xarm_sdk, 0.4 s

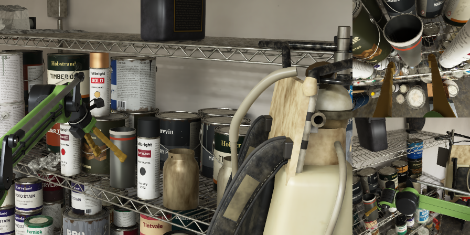R 765 409 1579, 68 4 -74, 7 -100 1, 96. Camera -363 -938 1990, 72 68 -17, 69 -72 1
arm.set_servo_cartesian([764.6, 408.9, 1579.5, 179.5, -42.6, 4.4])
arm.set_gripper_position(850)

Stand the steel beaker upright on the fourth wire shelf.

arm.set_servo_cartesian([691.5, 405.1, 1605.8, 179.4, -42.4, 4.4])
